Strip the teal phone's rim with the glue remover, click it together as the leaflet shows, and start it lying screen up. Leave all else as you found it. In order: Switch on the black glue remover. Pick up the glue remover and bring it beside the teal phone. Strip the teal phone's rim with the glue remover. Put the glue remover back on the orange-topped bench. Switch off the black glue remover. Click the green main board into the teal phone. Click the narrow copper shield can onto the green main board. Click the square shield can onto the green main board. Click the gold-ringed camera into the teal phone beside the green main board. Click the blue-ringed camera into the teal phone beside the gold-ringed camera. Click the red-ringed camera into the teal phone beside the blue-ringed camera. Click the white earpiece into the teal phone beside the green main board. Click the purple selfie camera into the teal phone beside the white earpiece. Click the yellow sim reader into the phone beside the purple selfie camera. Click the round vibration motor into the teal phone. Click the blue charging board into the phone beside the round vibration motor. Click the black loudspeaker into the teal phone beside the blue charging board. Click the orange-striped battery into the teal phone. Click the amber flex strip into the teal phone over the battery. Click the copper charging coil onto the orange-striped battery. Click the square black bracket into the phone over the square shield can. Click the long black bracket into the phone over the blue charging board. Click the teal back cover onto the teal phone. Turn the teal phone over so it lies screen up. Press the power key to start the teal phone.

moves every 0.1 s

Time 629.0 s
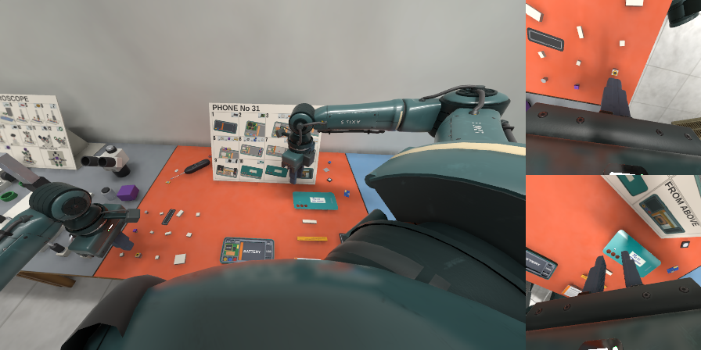C547 R529612349505600495568501573026e594541325 L407622296500600500494500400000e387577224 E466547

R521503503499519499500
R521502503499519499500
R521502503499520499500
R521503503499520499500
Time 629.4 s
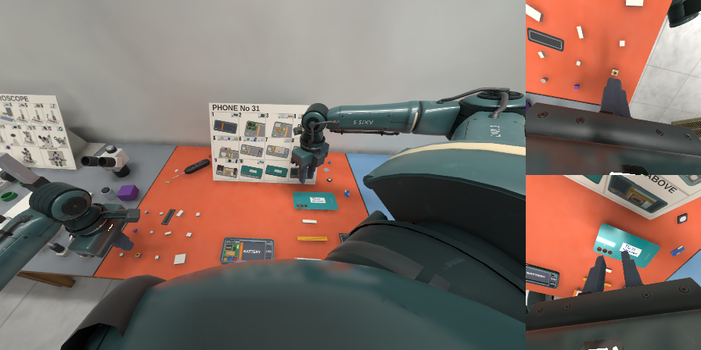C547 R538613350504600492586501551026e599541320 L407622296500600500494500400000e387577224 E466547

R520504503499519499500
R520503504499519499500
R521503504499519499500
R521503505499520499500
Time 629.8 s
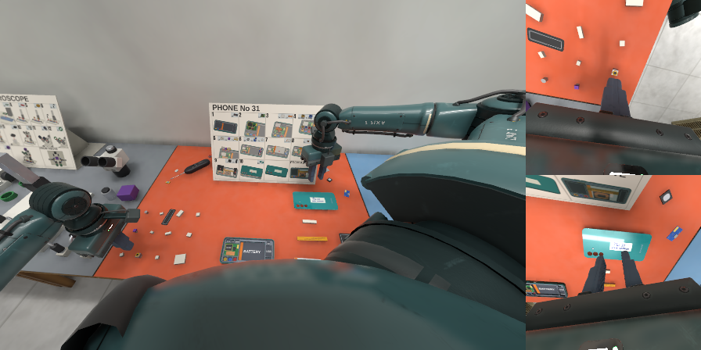C547 R547614352503599489597500526026e603540316 L407622296501600500494500400000e387577224 E466547

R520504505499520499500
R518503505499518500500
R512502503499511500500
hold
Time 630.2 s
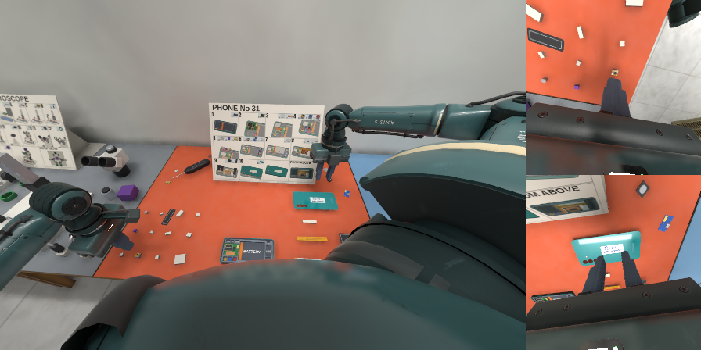C547 R553615354500599487600500505026e606539312 L407622296500600500494500400000e387577224 E466547

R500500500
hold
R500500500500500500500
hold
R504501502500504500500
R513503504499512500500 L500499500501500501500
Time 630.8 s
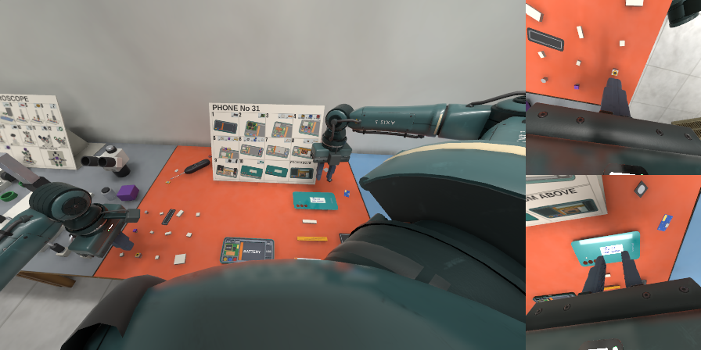C547 R554615354500599487600500501026e606539312 L407622296500600500494500400000e387577224 E466547

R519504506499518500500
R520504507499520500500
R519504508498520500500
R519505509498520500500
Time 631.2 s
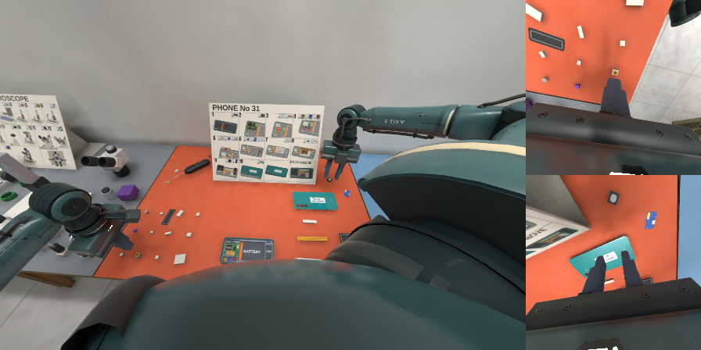C547 R562617357495599485596500472026e608538310 L407621296500600501494501400000e387577224 E466547

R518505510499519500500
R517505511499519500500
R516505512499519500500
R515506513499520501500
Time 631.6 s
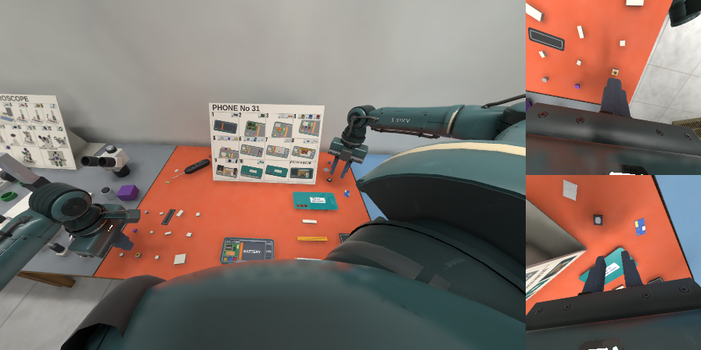C547 R569619362491598485585500447026e609538309 L407621296500600501494501400000e387577224 E466547

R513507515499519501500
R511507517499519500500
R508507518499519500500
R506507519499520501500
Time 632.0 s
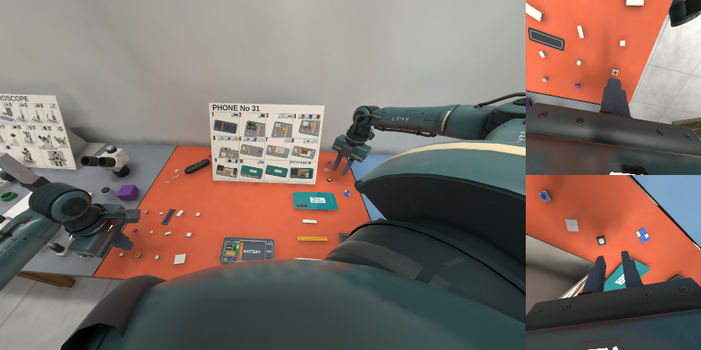C547 R573622369486598487566500425026e607539311 L407621296500600501494501400000e387577224 E466547

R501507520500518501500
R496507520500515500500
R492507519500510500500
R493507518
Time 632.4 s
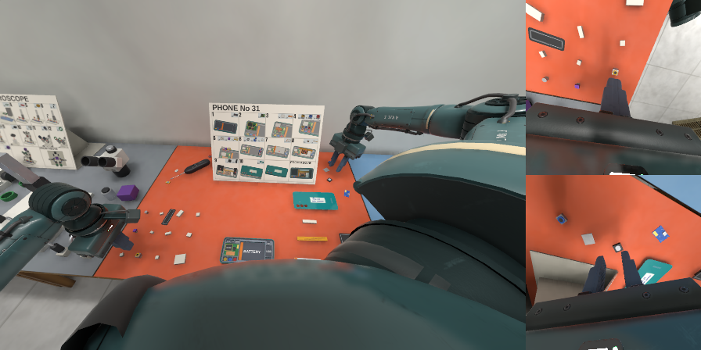C547 R572625377482598489551500414026e603541316 L407621296500600501494501400000e387577224 E466547

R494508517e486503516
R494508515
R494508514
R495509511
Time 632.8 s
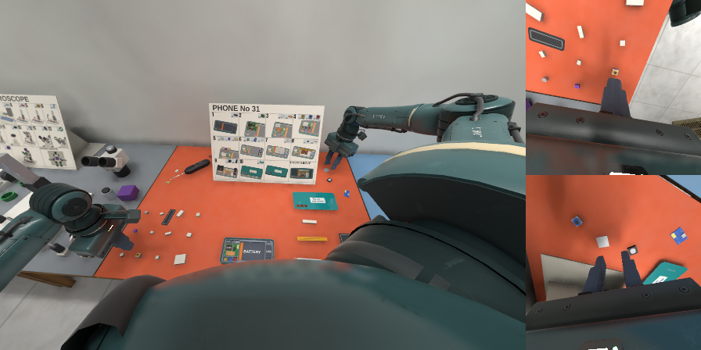C547 R569629383482598489551500414026e597543322 L407622296500600501494501400000e387578224 E466547

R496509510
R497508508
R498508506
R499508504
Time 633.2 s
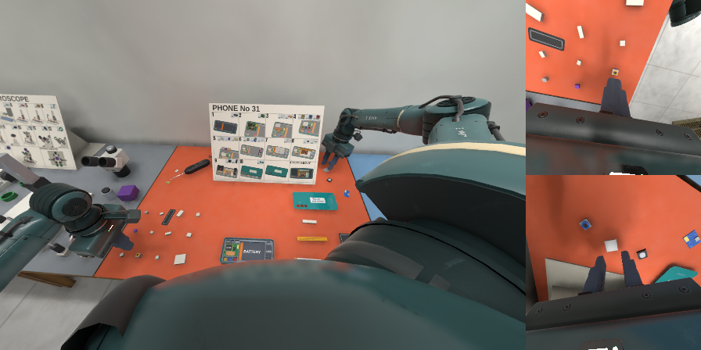C547 R568632386482598489551500414026e593546326 L407622296500600501494501400000e387578224 E466547

R499507503
R500506501
R500504500
hold
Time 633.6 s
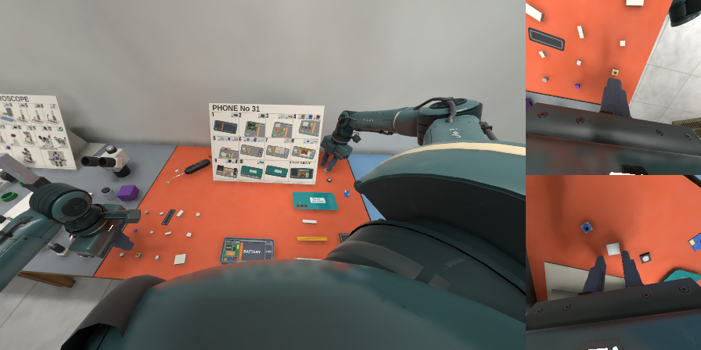C547 R568634387482598489551500414026e591547327 L407622296500600501494501400000e387578224 E466547

hold
hold
R502501500500502500500
R503503500500504500500
R503506500501505500500
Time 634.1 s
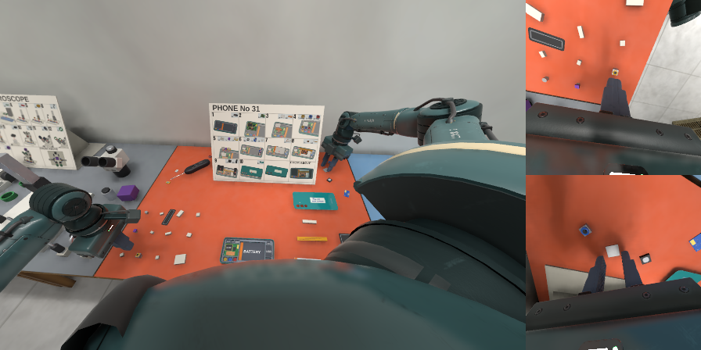C547 R569635387482598490548500412026e591547327 L407622296500600501494501400000e387578224 E466547

R501507500501505501500
R500507499
R500505500500501500500
R499503500
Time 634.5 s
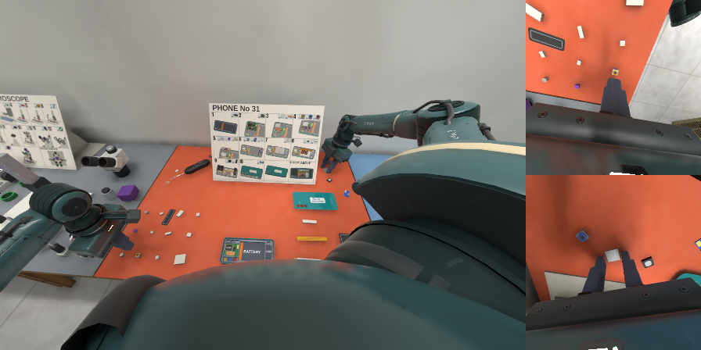C547 R569638387481598492545501410026e591548326 L407622296500600501494501400000e387578224 E466547

R500502500
R500502500
hold
hold
R500502500500500500497
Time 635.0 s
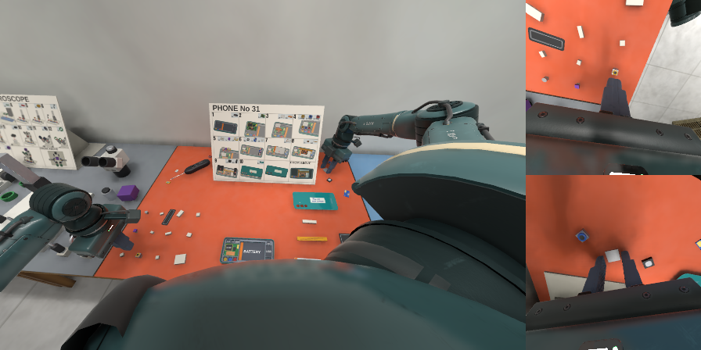C547 R569638387481598492545501410026e591548327 L407622296500600501494501400000e387578224 E466547

hold
R500502500500500500497
hold
R500502500500500500497
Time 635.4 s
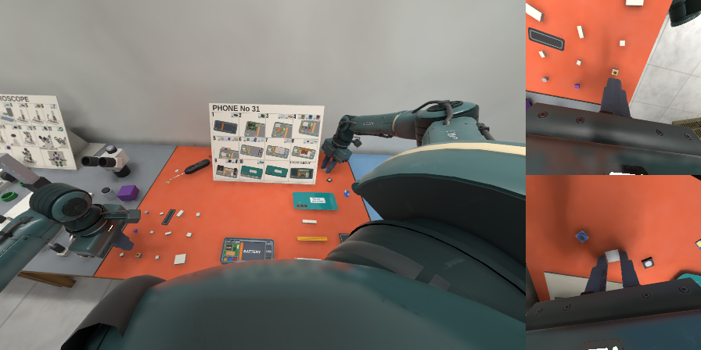C547 R569638387481598492544501410020e591548327 L407622296500600501494501400000e387578224 E466547

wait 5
R500500500
R500497500
R500492500
R500487499 L500500499
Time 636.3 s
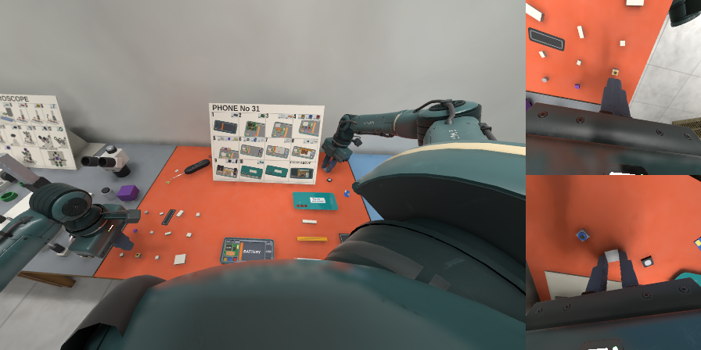C547 R569637387481598491544501410020e592547326 L407622296500600501494501400000e387578224 E466547

R501484494
R503483487
R505484479
R507487471
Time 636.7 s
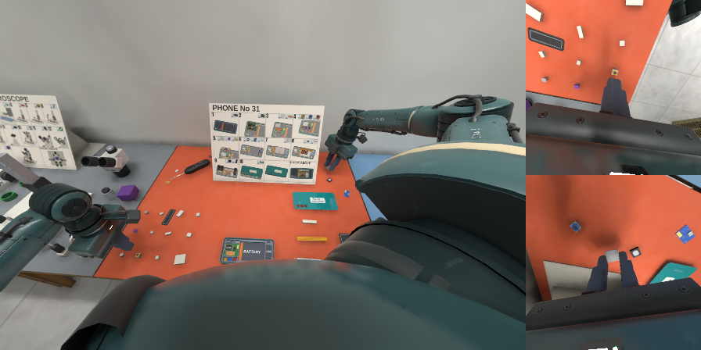C547 R570630382481598492544501410020e598543321 L407622295500600501494501400000e387578224 E466547

R508492467500495500500
R507495465499490500500
R501498464499485500500
R494500464499482501500
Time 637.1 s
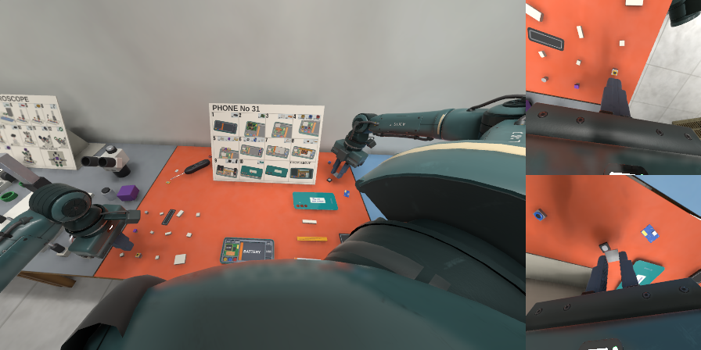C547 R572627367483598489555501417020e607540311 L407622295500600501494501400000e387578224 E466547

R486500465500480501500
R482500468500480500500
R478500470500480500500
R476500472499480500500
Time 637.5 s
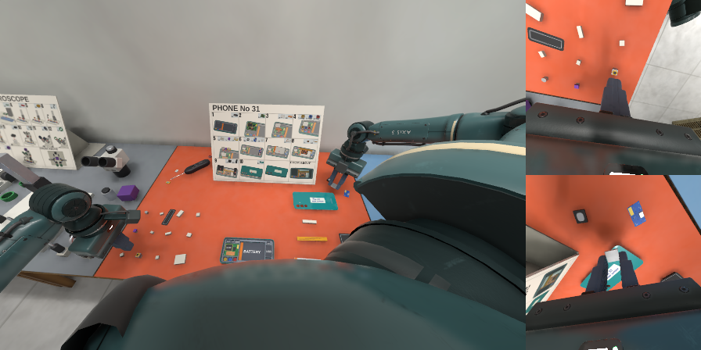C547 R565628354486598485577501436020e610538307 L407622295500600501494501400000e387578224 E466547

R474500474499480500500
R473500475499480500500
R473500476500481501500
R472500476500481501500
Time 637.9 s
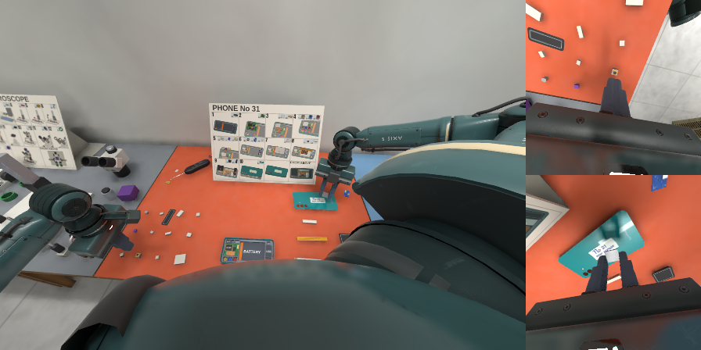C547 R554628343491598481592501460020e609538309 L407622295500600501494501400000e387578224 E466547

R470500477499480500500
R470500479499480500500
R470500480500480500500
R470500480500481501500
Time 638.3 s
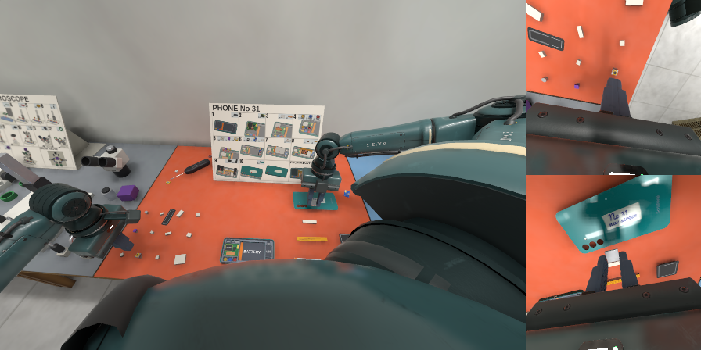C547 R542628334497598480599500488020e604541315 L407622295500600501494501400000e387578224 E466547

R469500481500481501500e481507521
R469500481500480500500e477506523
R469499483500480500500
R469500482500480500500
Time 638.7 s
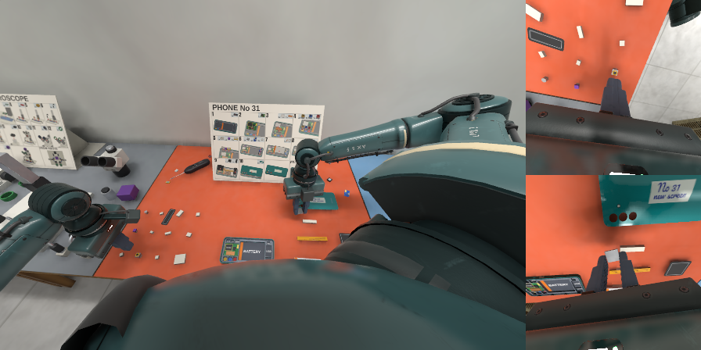C547 R529627326503598480599500517020e595544324 L407621295500600501494501400000e387577224 E466547

R468500483500480500500
R469500483500481500500
R468500483499481500500
R468500484499481500500
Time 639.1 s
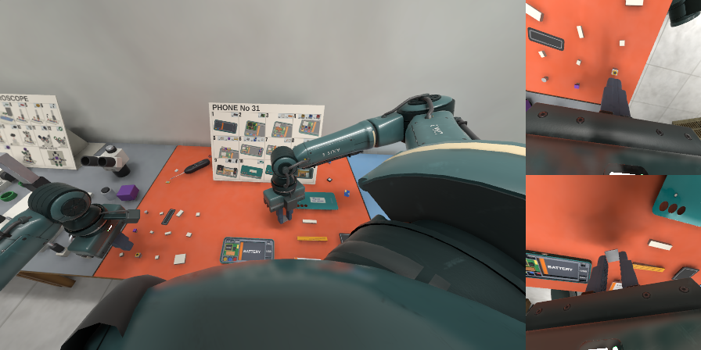C547 R515627319509598481590500544020e581548333 L407621295500600501494501400000e387577224 E466547

R468500485500480500500
R468500485500480501500e458504515
R467500485500480501500
R467500486500481500500
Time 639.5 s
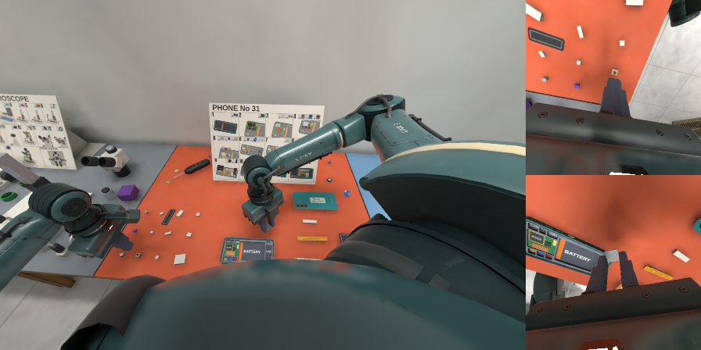C547 R502627313514598484573500568020e563551340 L407621295500600501494501400000e387577224 E466547

R467500486500480500500
R467500486500480500500
R467501487500481501500
R468502487500481501500
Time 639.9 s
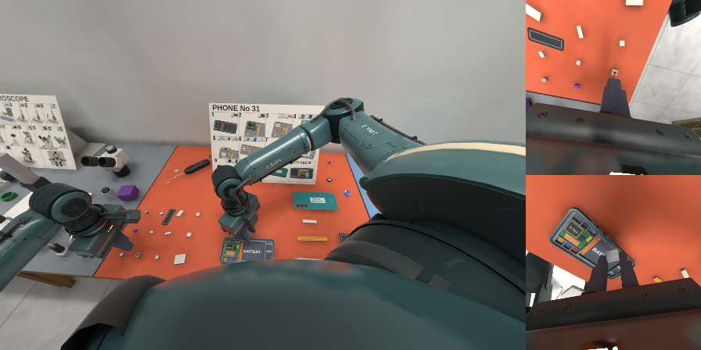C547 R488628307518598489551500586020e544554342 L407622295500600501494501400000e387578224 E466547

R471504489500480500500
R474506490500480500500
R480508492500480500500
R485510495500481500500
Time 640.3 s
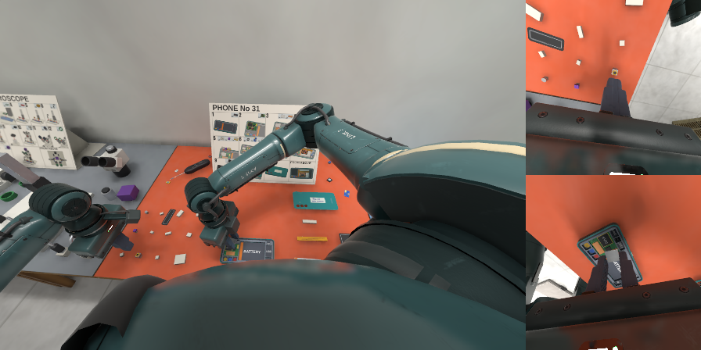C547 R477630303521598495525500597020e530556340 L407622295500600501494501400000e387578224 E466547

R491511497500483501500
R495510499500488501500
R499506500500493500500
R500502500
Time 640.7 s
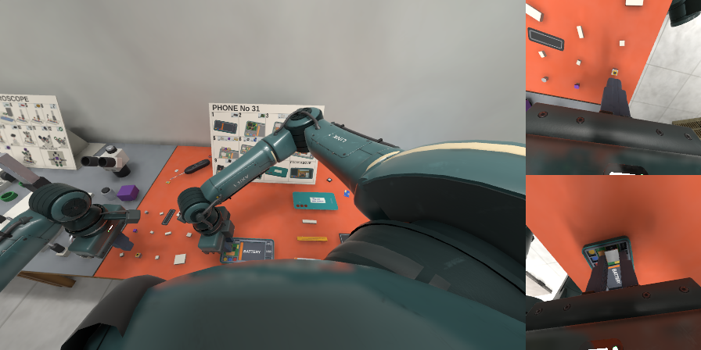C547 R474634302521598499506500600020e525557338 L407622296500600501494501400000e387578224 E466547

hold
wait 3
R501500500
hold
hold
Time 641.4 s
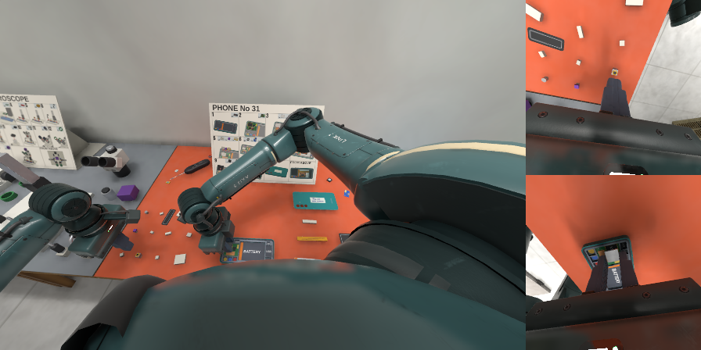C547 R475634302521598499506500600020e525557338 L407622295500600501494501400000e387578224 E466547

hold
R500502500500500501500
R500504500
R500505500
R499505501
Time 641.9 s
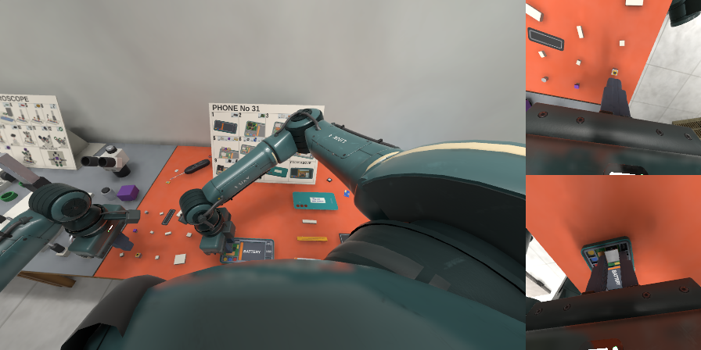C547 R475635302520598499506500600020e525558338 L407622295500600501494501400000e387578224 E466547

R499504500500500501500
R500503500
hold
hold
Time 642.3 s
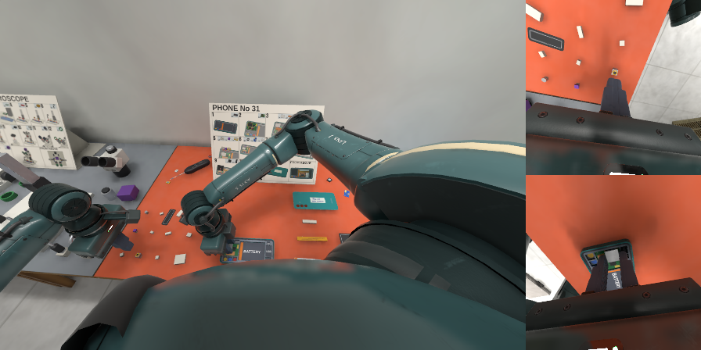C547 R475636302519598499506500600020e526559338 L407622295500600501494501400000e387578224 E466547

hold
R500500500500500500505
hold
hold
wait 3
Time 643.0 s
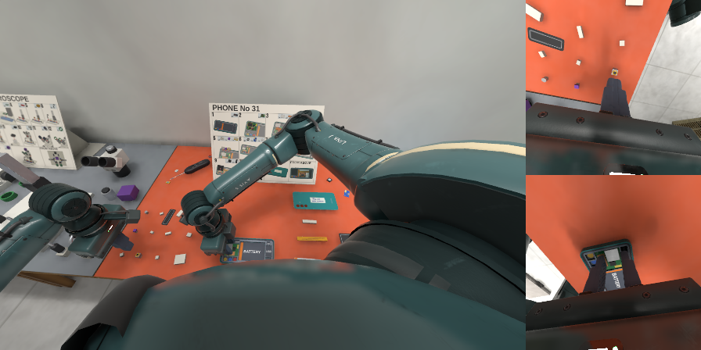C547 R475636302519598499506500600025e526559338 L407622295500600501494501400000e387578224 E466547

R500498500
R500495500
R500495500
R500497500
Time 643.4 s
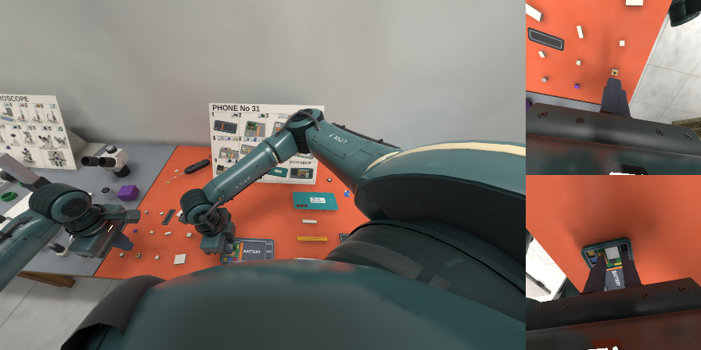C547 R475635302519598499506500600025e526558338 L407622295500600501494501400000e387578224 E466547

hold
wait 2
R500500500500500500475
hold
hold
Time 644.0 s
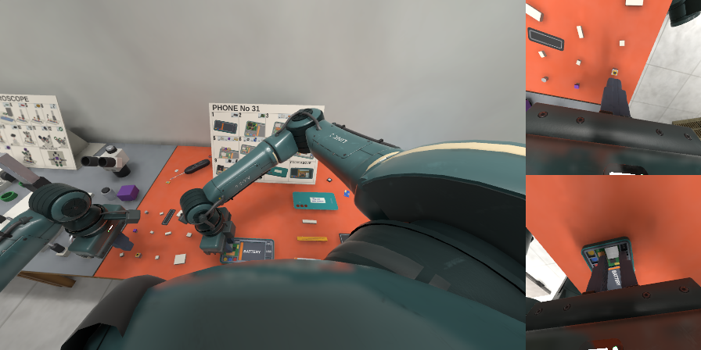C547 R475635302519598499506500600014e526558338 L407622295500600501494501400000e387578224 E466547

hold
hold
hold
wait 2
R499501500500500501500
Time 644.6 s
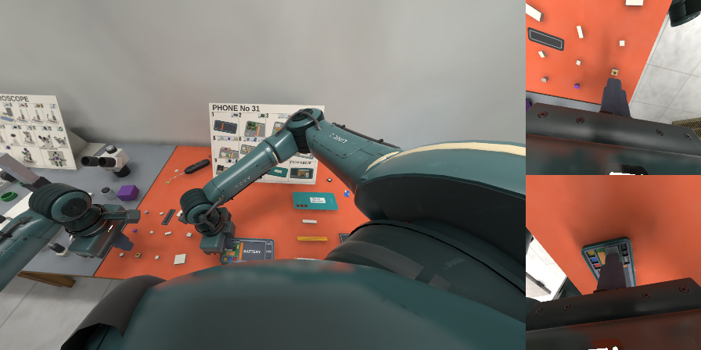C547 R475635302519598499506500600000e526558338 L407622295500600501494501400000e387578224 E466547

R498502500500500504500
R498502500501500508500
R498502500501500512500
R497502500501500512500e517498504
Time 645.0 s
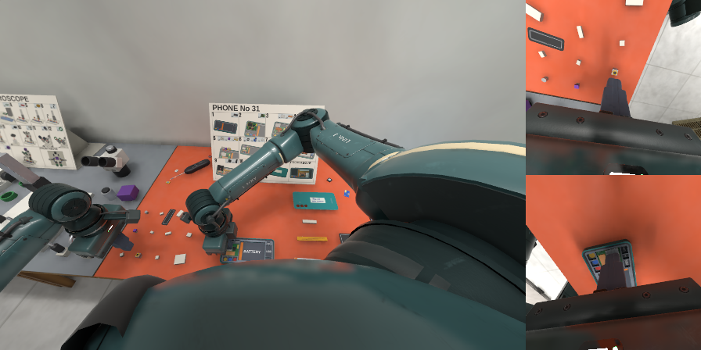C547 R474635302509600500506500600000e530558339 L407622295500600501494501400000e387578224 E466547

R497503500500500510500
R498502500500500507500
R500502500
R500502500
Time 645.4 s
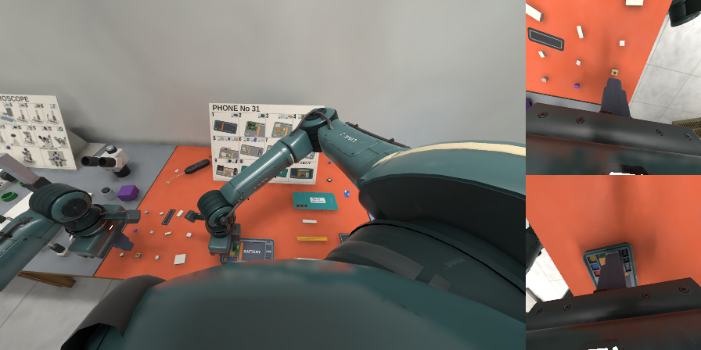C547 R473636302499600500506500600000e534558340 L407622295500600501494501400000e387578224 E466547

R500504500
R500505499
R500505499
R500506499
hold
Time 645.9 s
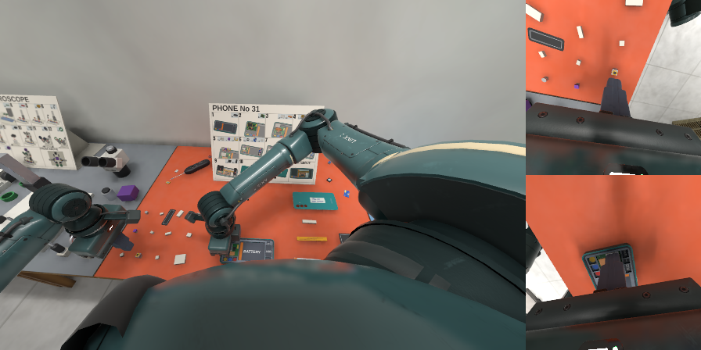C547 R473637302499600501506500600000e534559340 L407622296500600501494501400000e387578224 E466547

hold
R500499500 L500506501500500500519
R500493500 L500513500
R501487501 L500518500
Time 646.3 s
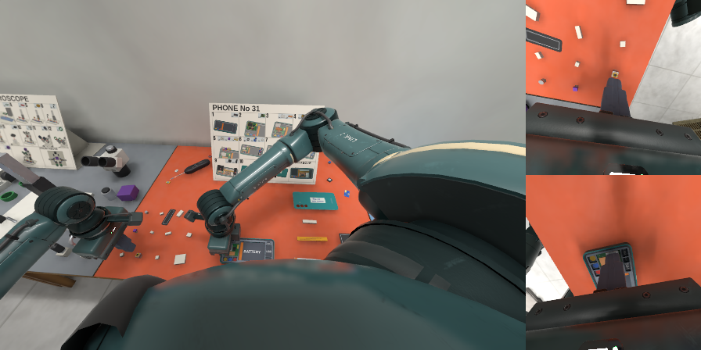C547 R473635302499600500506500600000e534558340 L407625295500600501494501400000e387578224 E466547

R504485502500501500500 L500519499499500500500
R511486506500505500500 L501517500
R518488509500509500500 L501514500
R526490512500514500500
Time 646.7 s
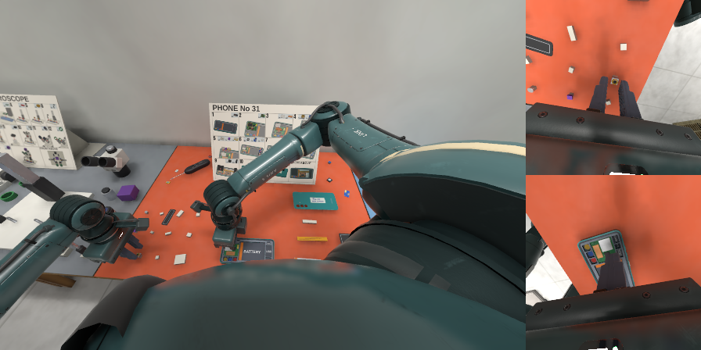C547 R479630305499600500515500599000e540555341 L407632295500600500494500400019e389581223 E466547

R532493515500518500500 L500502500
R535497517500519500500 L500500500
R536499517500519499500e543492497
R536499517500519499500e542491494
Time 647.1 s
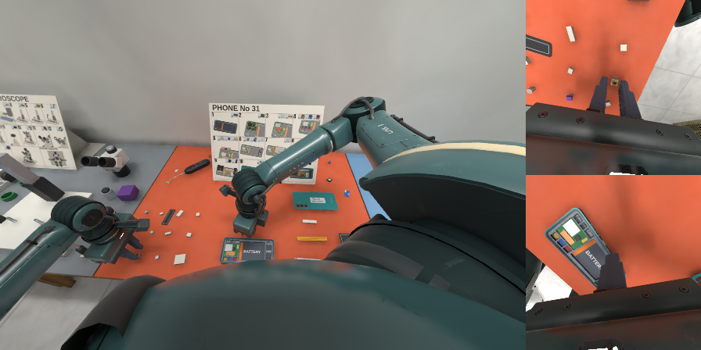C547 R493628312499600501541500591000e557552341 L407632295500600500494500400019e389581223 E466547

R535499518500519499500e543492491
R535499519500519500500e543491488
R535500519500519500500 Le498497500
R535499519500519500500
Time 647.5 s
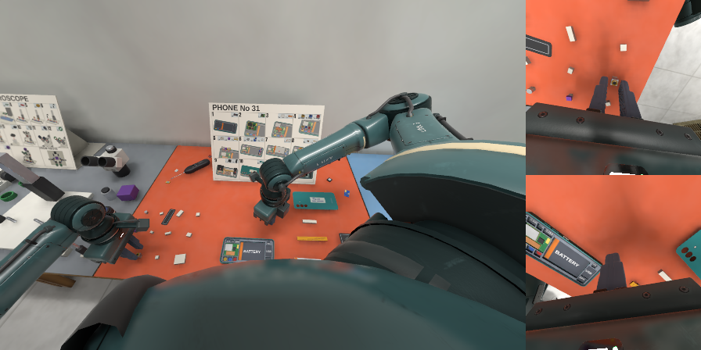C547 R508628320499600501565500576000e576548336 L407631295500600500495500400019e389581223 E466547

R535499519500519499500
R534500519500519499500
R534500520500519499500
R534499521500519500500
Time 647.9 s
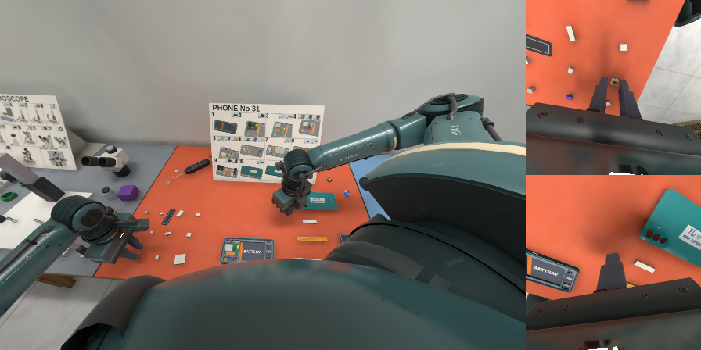C547 R522628328500600501583500556000e591545327 L407632295500600500495500400019e388580223 E466547

R534499521500519500500
R533499521500519500500
R534499522500519499500
R534499522500519499500
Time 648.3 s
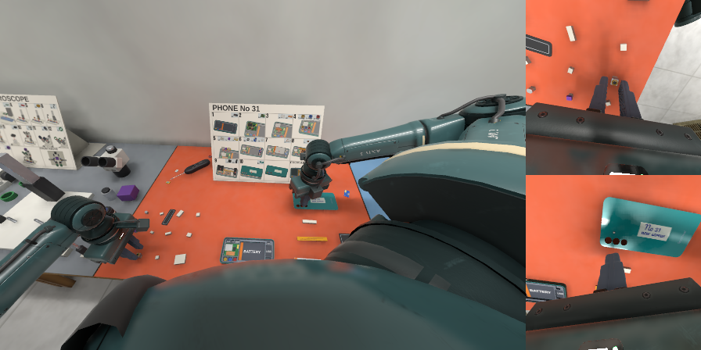C547 R537627337500600500595500531000e602542318 L407632295500600500494500400019e388580223 E466547

R533499523500519500500
R532499523500519500500
R532499524500519499500
R531499525500519499500
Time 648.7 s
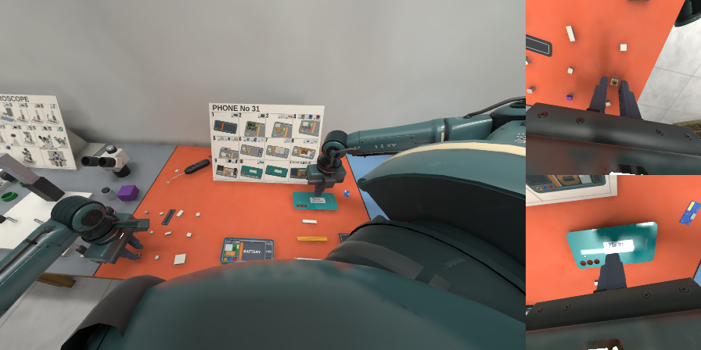C547 R550627346500600500600500503000e607539311 L407632295500600500494500400019e388580223 E466547

R530499526500519500500
R530499526500519500500
R529499527500519500500
R528499529500519499500
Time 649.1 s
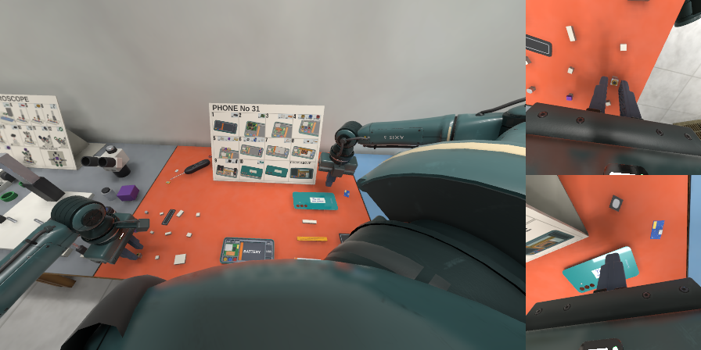C547 R563626357499600500597500475000e609538308 L407632295500600500494500400019e388580223 E466547

R527499530501519499500
R525499530501519499500
R523498532500519500500
R520498534500519500500
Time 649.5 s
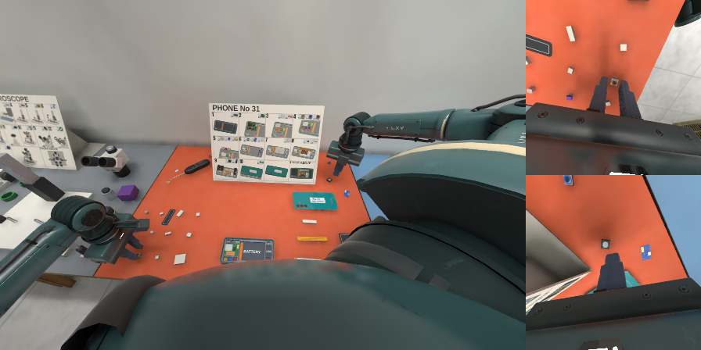C547 R573625370500600500587500450000e608539311 L407632296500600500494500400019e388580223 E466547

R518499535500518500500
R514499537500516500500
R510498538500512499500
R504498536501507499500e479504524
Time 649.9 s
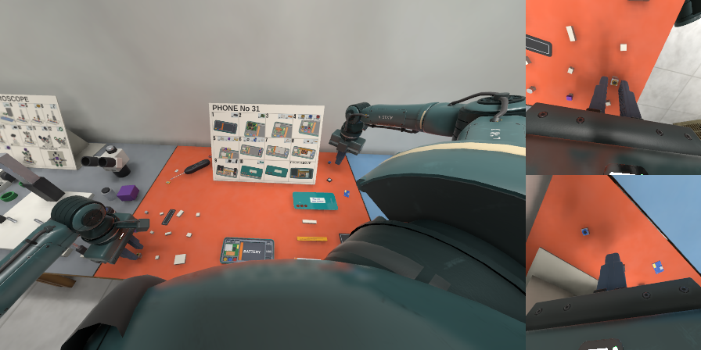C547 R578625386500600499574500433000e601542318 L407632295500600500494500400019e388580223 E466547

R500498532
R498497528
R496499522
R495500517
